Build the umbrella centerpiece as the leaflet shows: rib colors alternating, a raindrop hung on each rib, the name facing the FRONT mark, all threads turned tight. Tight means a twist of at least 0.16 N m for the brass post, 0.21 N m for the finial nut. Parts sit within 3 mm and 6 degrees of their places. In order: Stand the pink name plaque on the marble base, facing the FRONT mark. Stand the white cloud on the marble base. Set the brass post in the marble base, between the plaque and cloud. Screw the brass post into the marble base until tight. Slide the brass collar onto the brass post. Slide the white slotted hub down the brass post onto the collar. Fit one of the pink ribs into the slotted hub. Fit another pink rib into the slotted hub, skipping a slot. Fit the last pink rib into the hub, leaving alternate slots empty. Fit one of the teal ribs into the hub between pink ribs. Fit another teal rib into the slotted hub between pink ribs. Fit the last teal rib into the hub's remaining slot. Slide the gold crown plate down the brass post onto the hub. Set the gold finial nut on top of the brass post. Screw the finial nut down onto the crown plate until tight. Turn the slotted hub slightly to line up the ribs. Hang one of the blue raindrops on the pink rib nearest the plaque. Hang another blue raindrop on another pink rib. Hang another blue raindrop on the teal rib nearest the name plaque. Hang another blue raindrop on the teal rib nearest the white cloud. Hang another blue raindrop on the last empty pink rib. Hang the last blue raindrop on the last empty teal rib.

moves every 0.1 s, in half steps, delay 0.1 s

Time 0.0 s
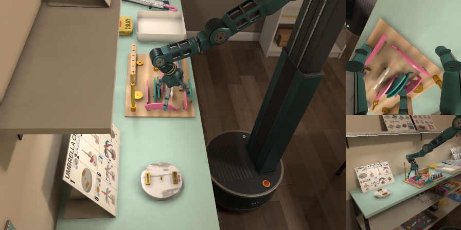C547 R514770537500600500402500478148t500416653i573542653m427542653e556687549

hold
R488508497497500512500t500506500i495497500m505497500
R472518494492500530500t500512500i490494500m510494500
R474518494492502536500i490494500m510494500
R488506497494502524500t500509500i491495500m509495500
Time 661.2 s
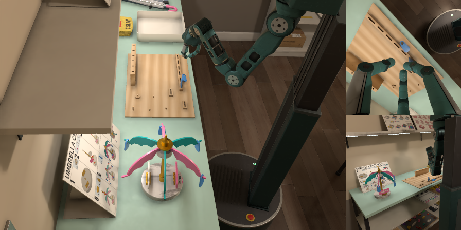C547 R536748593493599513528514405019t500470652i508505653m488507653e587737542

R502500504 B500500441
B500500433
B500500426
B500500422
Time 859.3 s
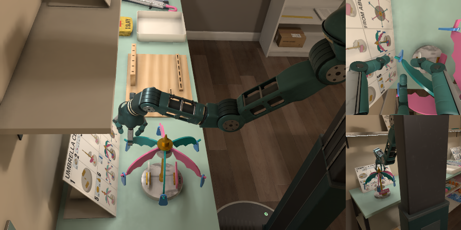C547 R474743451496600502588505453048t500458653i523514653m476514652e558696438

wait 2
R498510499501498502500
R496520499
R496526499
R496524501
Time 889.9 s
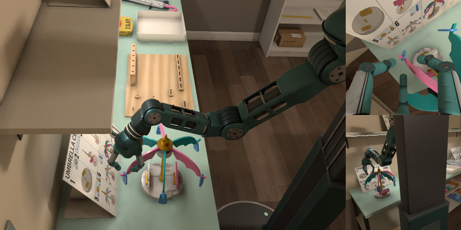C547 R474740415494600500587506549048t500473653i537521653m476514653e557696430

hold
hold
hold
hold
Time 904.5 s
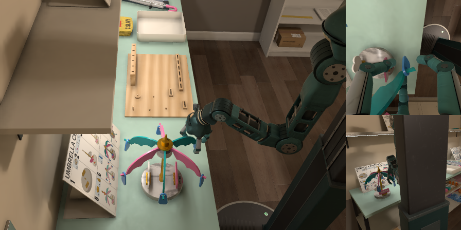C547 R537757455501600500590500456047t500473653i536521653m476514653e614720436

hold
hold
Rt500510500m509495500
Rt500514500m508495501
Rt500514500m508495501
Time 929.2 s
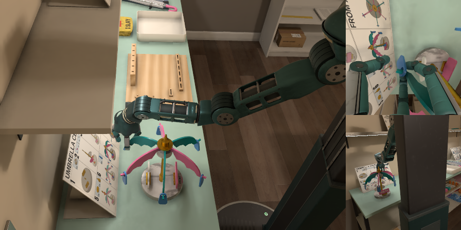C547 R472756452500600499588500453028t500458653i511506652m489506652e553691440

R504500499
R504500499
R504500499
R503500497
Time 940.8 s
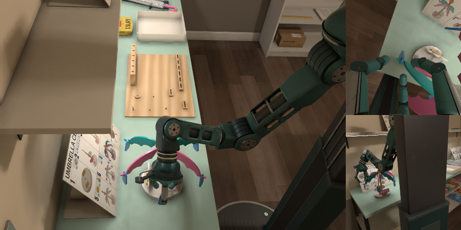C547 R506742396499600500502500600048t500457653i524514653m476514653e569704426

R434422532500560500500
R413456545500578500500
R405486553500584500500
R406516561500588500500
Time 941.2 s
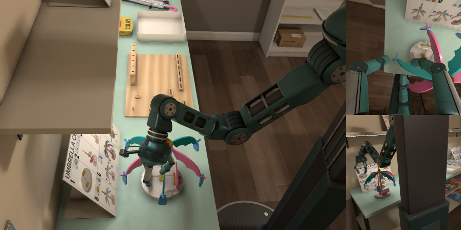C547 R495726402500600500537500593048t500457653i524514653m476514653e560697427

R410536562501586502500
R428562553501568502500
R449576538503548503500
R475570522503526503500
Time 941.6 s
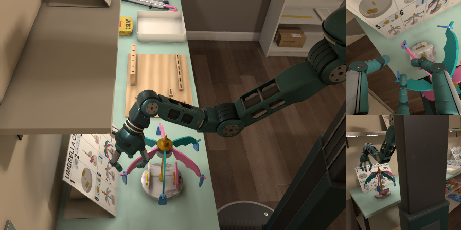C547 R477732413501600499582500558048t500457653i524514653m476514653e554692430

R490548509501510504500
R499526502
hold
R502502499
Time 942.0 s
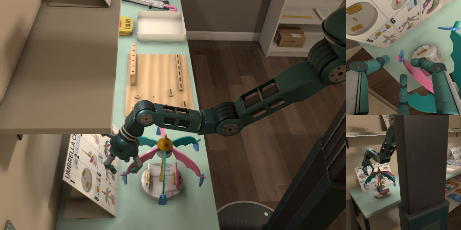C547 R473742416500600500588500548048t500457653i524514653m476514653e554692430

hold
hold
R502508499500502500500
R504518499
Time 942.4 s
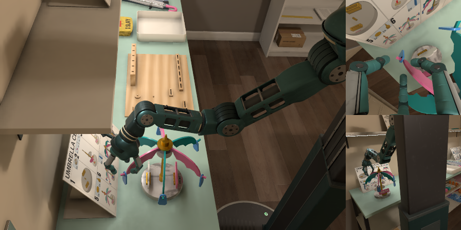C547 R473742416500600500588500548048t500457653i524514653m476514653e554693430

R504522499499502498500
R500522500
R498528501
R500536500
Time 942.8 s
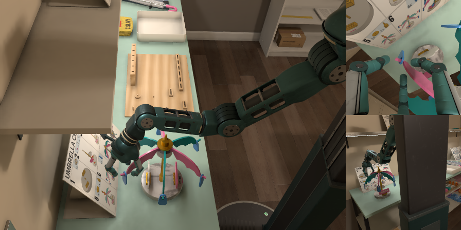C547 R474746416500600500588500547048t500457653i524514653m476514653e555693430

R500540500
R502538499
R500530500
R500522500
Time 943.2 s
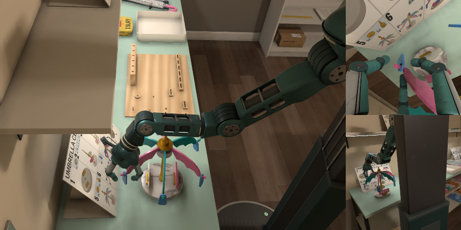C547 R474754416501600500588500547048t500457653i524514653m476514653e555693430

hold
hold
R500500500
hold
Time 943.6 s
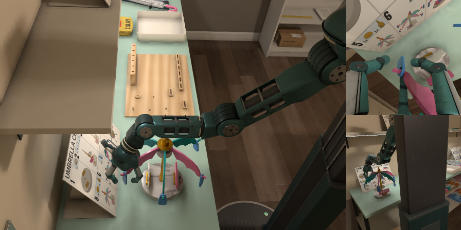C547 R474757416500600500588500547048t500457653i524514653m476514653e555693430

Ri492495500m509495500
Ri492495502m508496502
Ri492495501m508495501
Ri491495499m509495499
hold
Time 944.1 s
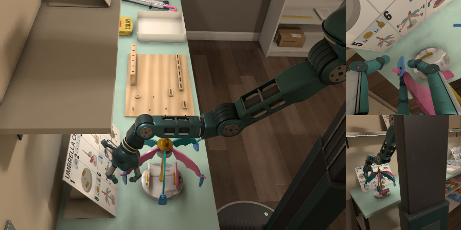C547 R474757416500600500588500547037t500457653i516509654m484509654e555693430

hold
hold
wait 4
R498500499
R495500497
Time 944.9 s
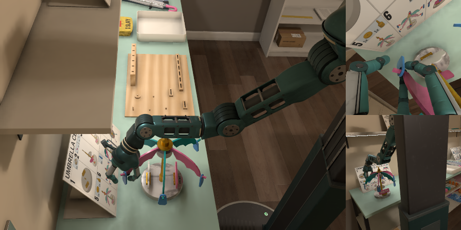C547 R474757416500600500588500547028t500458653i511506653m490506652e555693430

R493498496
R493498496
R493498496
R493496496
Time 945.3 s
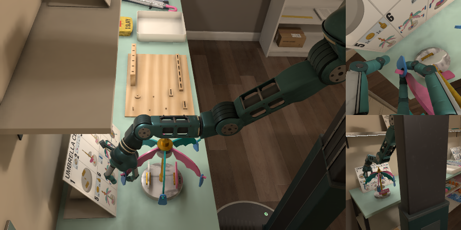C547 R472757415500600500588500547028t500458653i511506653m490506652e553691430

R493496498
hold
R501500502
hold
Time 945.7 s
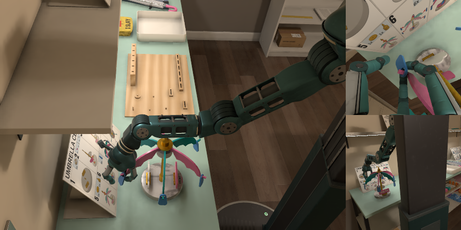C547 R471756415500600500588500547028t500458653i511506653m490506652e552690429

R505500503
R507500502
R507502502
hold
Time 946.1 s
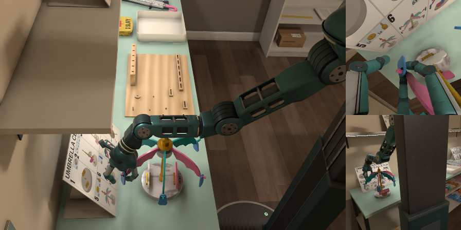C547 R472756415500600500588500547028t500458653i511506653m490506652e553691430

R501500502
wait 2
Ri508505499m491505500
Rm492505499
Ri508505500m492505500
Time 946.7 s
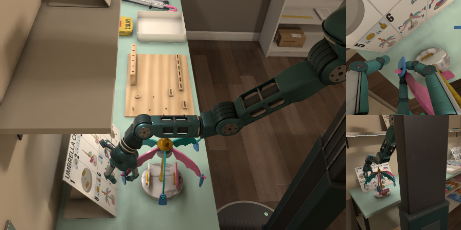C547 R472756416500600500588500547029t500458653i511507652m489507652e553691430

Ri509505501m492505501
Rm494504501
hold
hold
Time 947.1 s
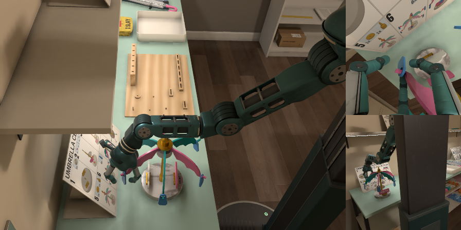C547 R472756416500600500588500547045t500458653i522513652m479512653e553691430

hold
hold
R500486500
R500470500
R500446500
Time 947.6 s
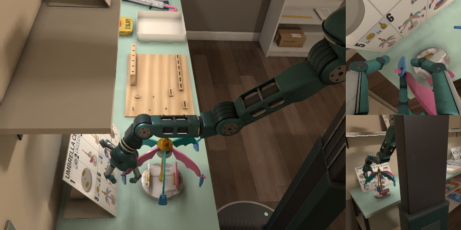C547 R472756416500600500588500547048t500457653i524514653m477514653e553691430

R502426499501500502500
R501404502499500517500
R506394505497500532500
R513388521498500542500
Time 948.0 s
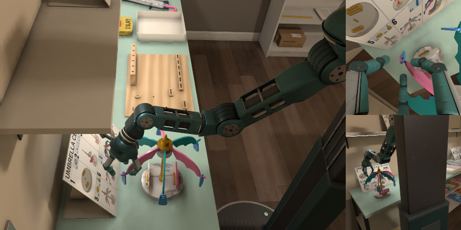C547 R472741415495600500588504547048t500457653i524514653m476514653e556694430

R520388538500498544500
R528404565503498539500
R534426588509498529500
R544452606511498517500
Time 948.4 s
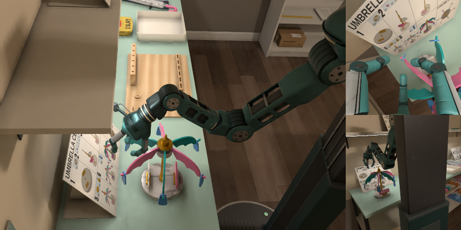C547 R475719423466594499583530548048t500457653i524514653m476514653e566703434

R550474612514496506500
R555492615516496499500
R559504614518496497500
R563522606514494490500
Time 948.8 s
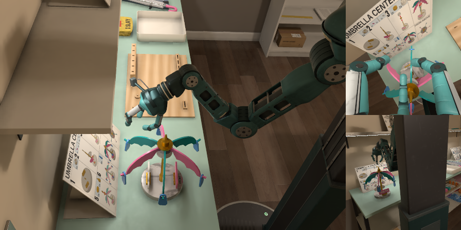C547 R485712445459591507579532552048t500457653i524514653m476514653e573707442

R563542600511494482500
R556568583505494474500
R547592565496494466500
R529602541488496460500
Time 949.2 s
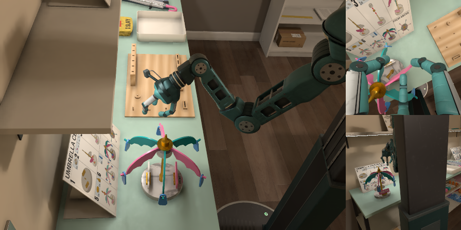C547 R498720465468594512579519558048t500457653i524514653m476514653e579710450

R513598523485498456500
R505576509485500465500
R501550502489500476500
R500522500495500489500
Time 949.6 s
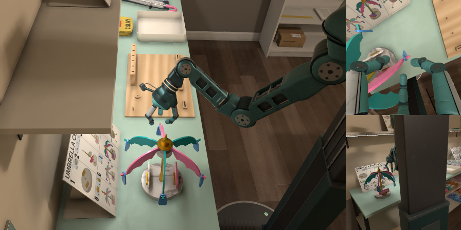C547 R503739471495600503581502558048t500457653i524514653m476514653e576707454

R502506499
hold
hold
Rt500508500i510506500
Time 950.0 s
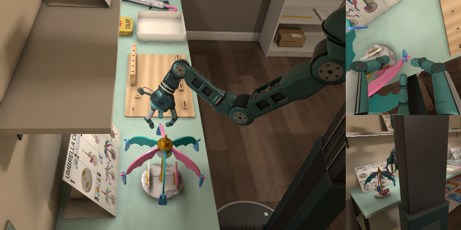C547 R503742471500600500581500558048t500457653i524514653m476514653e574706455

Rt500515500i511506500
Ri511507500
hold
hold
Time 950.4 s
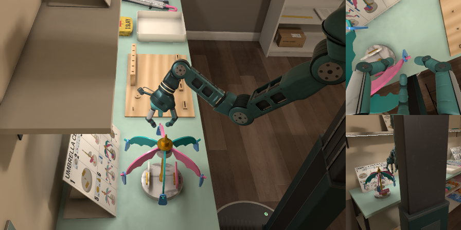C547 R503742471500600500581500558047t500470653i533519653m476514653e574706455

hold
hold
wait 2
R498508501
R498518501
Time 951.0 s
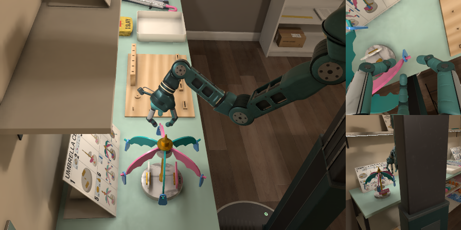C547 R503742471500600500581500558048t500472653i536521653m476514653e574706455

R498522501
R498522501
R500528500
R502536499
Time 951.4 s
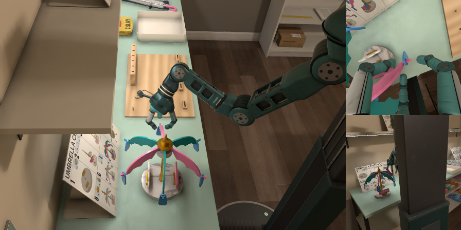C547 R502747471500600500581500558048t500472653i536521653m476514653e575706455

R502540499
R500538500500500500500
R500530500
R500522500
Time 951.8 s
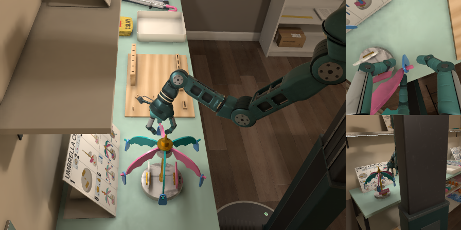C547 R503755471500600500581500558048t500472653i536521653m476514653e576707454

hold
R500504500
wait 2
Rt500513500m508495501
hold
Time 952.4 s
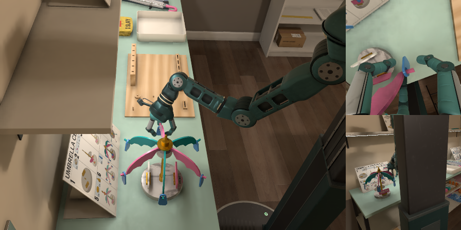C547 R503757471500600500581500558048t500472653i536521653m476514653e576707454

Rt500513500m509495501
Rm509495499
hold
hold
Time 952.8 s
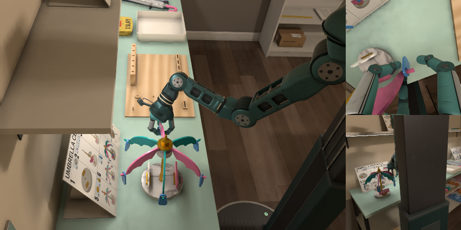C547 R503757471500600500581500558031t500487653i536521653m485508654e576707454

hold
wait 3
R501500502
R500500506
R500498508
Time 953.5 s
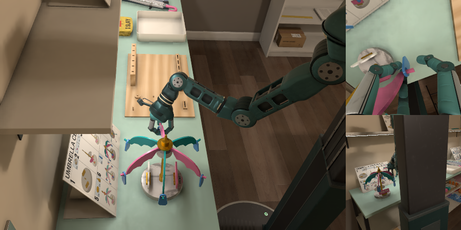C547 R503757471500600500581500558027t500487653i536521653m490506653e576707454

R498498509
R498498509
R498498509
R500498506
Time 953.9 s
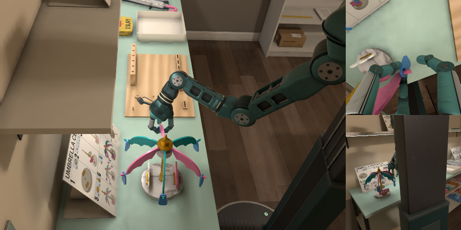C547 R502756473500600500581500558027t500487653i536521653m490506653e576707455

hold
R501500498
R501500496
R501500496
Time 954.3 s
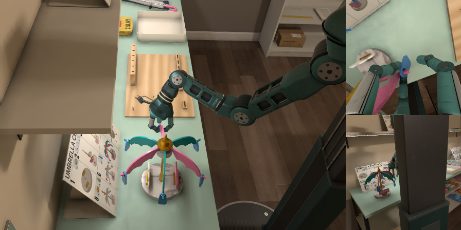C547 R502756474500600500581500558027t500487653i536521653m490506653e576707455

R500500494
R500500494
R501500496
hold
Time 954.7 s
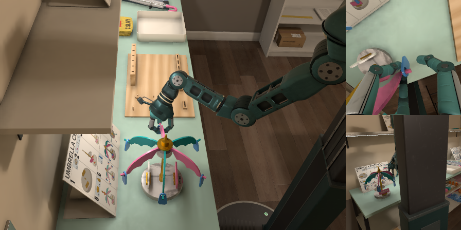C547 R502756472500600500581500558027t500487653i536521653m490506653e576707455

hold
hold
R501500502
R499500504
R499500504
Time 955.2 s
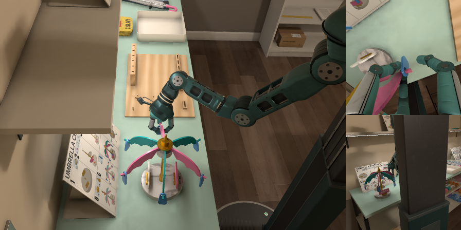C547 R503756472500600500581500558027t500487653i536521653m490506653e576707455

R499500504
R500500506
R500498506
hold
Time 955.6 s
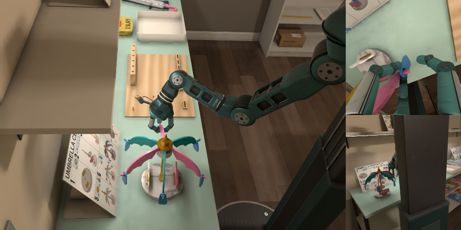C547 R502756474500600500581500558027t500487653i536521653m490506653e576707455

hold
hold
hold
hold
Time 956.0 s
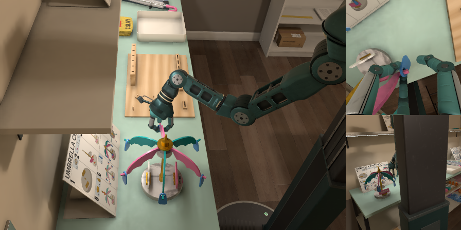C547 R502756474500600500581500558027t500487653i536521653m490506653e576707456

hold
hold
hold
R499500498
R499500496
